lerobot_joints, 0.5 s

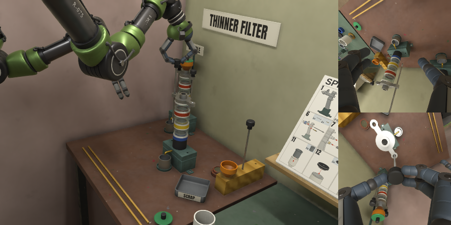R joints -30 33 88 -31 -95 -136, 619 27 396, -2 1 -100, -91 42 2, 21, tips 0 -19 129, 12 19 130, -12 19 130. L joints -18 -11 126 -22 -91 -95, 445 100 288, 23 -40 -89, 47 84 -26, 90, tips 0 54 146, 12 -53 147, -12 -53 147. Torso joints 827. Base. Camera -16 -846 695, 52 74 -42, 83 -55 5
{"right_j1.pos": -29.9, "right_j2.pos": 33.3, "right_j3.pos": 88.0, "right_j4.pos": -30.8, "right_j5.pos": -95.3, "right_j6.pos": -135.5, "right_grip.pos": 17, "right_thumb_x.pos": 0.0, "right_thumb_y.pos": -19.1, "right_thumb_z.pos": 129.3, "right_index_x.pos": 11.5, "right_index_y.pos": 19.2, "right_index_z.pos": 130.5, "right_middle_x.pos": -11.5, "right_middle_y.pos": 18.6, "right_middle_z.pos": 130.2, "left_j1.pos": -18.2, "left_j2.pos": -10.7, "left_j3.pos": 126.1, "left_j4.pos": -21.9, "left_j5.pos": -91.1, "left_j6.pos": -95.2, "left_grip.pos": 71, "left_thumb_x.pos": 0.0, "left_thumb_y.pos": 54.3, "left_thumb_z.pos": 145.8, "left_index_x.pos": 11.5, "left_index_y.pos": -52.8, "left_index_z.pos": 146.7, "left_middle_x.pos": -11.5, "left_middle_y.pos": -53.0, "left_middle_z.pos": 146.7, "t1.pos": 827.0, "forward.pos": 0.0, "left.pos": 0.0, "turn_left.pos": 0.0}

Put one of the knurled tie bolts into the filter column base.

{"right_j1.pos": -30.6, "right_j2.pos": 32.6, "right_j3.pos": 76.7, "right_j4.pos": -36.6, "right_j5.pos": -94.6, "right_j6.pos": -115.6, "right_grip.pos": 5, "right_thumb_x.pos": 0.0, "right_thumb_y.pos": -17.1, "right_thumb_z.pos": 128.4, "right_index_x.pos": 11.5, "right_index_y.pos": 17.5, "right_index_z.pos": 130.0, "right_middle_x.pos": -11.5, "right_middle_y.pos": 17.5, "right_middle_z.pos": 129.6, "left_j1.pos": -18.2, "left_j2.pos": -10.7, "left_j3.pos": 126.1, "left_j4.pos": -21.9, "left_j5.pos": -91.1, "left_j6.pos": -95.2, "left_grip.pos": 71, "left_thumb_x.pos": 0.0, "left_thumb_y.pos": 53.7, "left_thumb_z.pos": 145.6, "left_index_x.pos": 11.5, "left_index_y.pos": -53.0, "left_index_z.pos": 147.0, "left_middle_x.pos": -11.5, "left_middle_y.pos": -53.0, "left_middle_z.pos": 146.9, "t1.pos": 827.0, "forward.pos": -0.1, "left.pos": 0.0, "turn_left.pos": 0.0}
